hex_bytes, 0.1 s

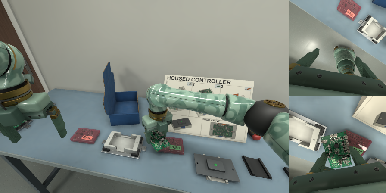R 50 428 360, 2 100 0, 90 -1 44, 68. L -292 272 236, 0 100 0, 99 0 14, 110. Base. Head -8 32. Camera 515, 0 53 85, 100 0 0

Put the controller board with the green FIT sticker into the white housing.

8FC7217F980980062C791800800800800800800000800800800800800
